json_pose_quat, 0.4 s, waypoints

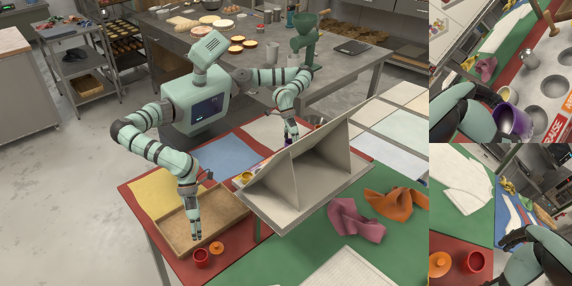R 652 -411 989, 0 0 -100, 87 -50 0, 66, tips 13 1 105, 18 79 105, 4 79 105. L 512 169 938, 0 0 -100, -97 23 0, 43, tips 13 -10 104, 20 -65 105, 6 -65 105. Base. Camera 1230 -691 1828, -66 43 -62, 59 80 -7
{"right": {"position": [0.652, -0.411, 0.989], "rotation": [0.000, -0.865, -0.502, -0.001], "gripper": 0.066, "thumb": [0.013, 0.001, 0.105], "index": [0.018, 0.079, 0.105], "middle": [0.004, 0.079, 0.105]}, "left": {"position": [0.512, 0.169, 0.938], "rotation": [0.002, -0.622, 0.783, -0.001], "gripper": 0.043, "thumb": [0.013, -0.010, 0.104], "index": [0.020, -0.065, 0.105], "middle": [0.006, -0.065, 0.105]}, "base": [0.000, 0.000, 0.000]}

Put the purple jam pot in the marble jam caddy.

{"right": {"position": [0.652, -0.412, 0.989], "thumb": [0.013, 0.001, 0.104], "middle": [0.004, 0.078, 0.105]}, "left": {"position": [0.508, 0.031, 0.936], "rotation": [-0.001, -0.573, 0.820, 0.002], "gripper": 0.028, "thumb": [0.014, -0.028, 0.101], "index": [0.019, -0.056, 0.103], "middle": [0.006, -0.056, 0.103]}}
